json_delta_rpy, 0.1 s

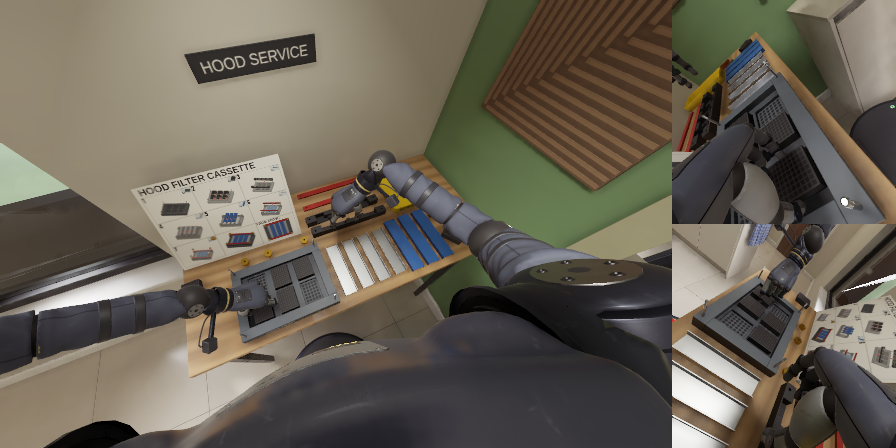R 476 -170 138, 0 0 -100, -7 100 0, 42, tips 15 8 124, 15 86 125, 6 44 74, -10 40 66, -22 39 60. L 323 148 30, 0 0 -100, -7 100 0, 37, tips 15 -11 124, 15 -81 125, 6 -45 62, -10 -43 56, -22 -42 51. Base. Head -18 58. Camera 116 -21 747, 50 -16 -85, -31 -95 0

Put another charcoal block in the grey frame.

{"right": {"grip": 0.43}, "left": {"grip": 0.43}}
